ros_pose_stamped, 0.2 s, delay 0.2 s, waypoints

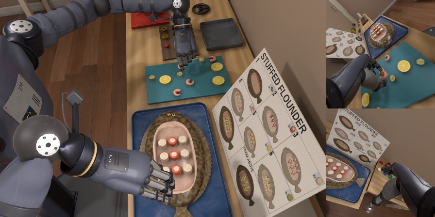R 458 -259 310, 0 0 -100, 100 0 0, 96, tips 15 -12 123, 21 106 124, 4 106 125, -13 107 122, -28 104 102. L 554 318 78, 1 0 -100, -5 100 0, 16, tips 15 -25 124, 15 -68 125, 7 -44 66, -9 -40 58, -21 -40 53. Base. Camera 565 -485 824, -9 62 -78, 99 0 -11
right_pose: {position: {x: 0.4580, y: -0.2592, z: 0.3101}, orientation: {x: -0.707, y: -0.707, z: 0.000, w: 0.000}}
right_gripper: {position: 0.0960}
right_thumb: {thumb_x: 0.0149, thumb_y: -0.0120, thumb_z: 0.1231}
right_index: {index_x: 0.0211, index_y: 0.1056, index_z: 0.1242}
right_middle: {middle_x: 0.0039, middle_y: 0.1063, middle_z: 0.1253}
right_ring: {ring_x: -0.0125, ring_y: 0.1067, ring_z: 0.1216}
right_little: {little_x: -0.0281, little_y: 0.1043, little_z: 0.1022}
left_pose: {position: {x: 0.5538, y: 0.3175, z: 0.0784}, orientation: {x: -0.026, y: 1.000, z: 0.002, w: 0.003}}
left_gripper: {position: 0.0163}
left_thumb: {thumb_x: 0.0153, thumb_y: -0.0247, thumb_z: 0.1242}
left_index: {index_x: 0.0153, index_y: -0.0679, index_z: 0.1252}
left_middle: {middle_x: 0.0068, middle_y: -0.0441, middle_z: 0.0663}
left_ring: {ring_x: -0.0095, ring_y: -0.0396, ring_z: 0.0582}
left_little: {little_x: -0.0211, little_y: -0.0397, little_z: 0.0526}
base: {forward: 0.0000, left: 0.0000, turn_left: 0.000}

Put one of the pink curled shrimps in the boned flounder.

right_pose: {position: {x: 0.4580, y: -0.2590, z: 0.3106}, orientation: {x: -0.707, y: -0.707, z: 0.000, w: 0.000}}
left_pose: {position: {x: 0.5338, y: 0.2275, z: 0.0884}, orientation: {x: 0.113, y: 0.994, z: -0.001, w: 0.001}}
left_gripper: {position: 0.0016}
left_thumb: {thumb_x: 0.0162, thumb_y: -0.0344, thumb_z: 0.1218}
left_index: {index_x: 0.0167, index_y: -0.0583, index_z: 0.1226}
left_middle: {middle_x: 0.0068, middle_y: -0.0446, middle_z: 0.0627}
left_ring: {ring_x: -0.0095, ring_y: -0.0406, ring_z: 0.0571}
left_little: {little_x: -0.0212, little_y: -0.0411, little_z: 0.0510}
base: {forward: -0.0002, left: 0.0000, turn_left: -0.001}
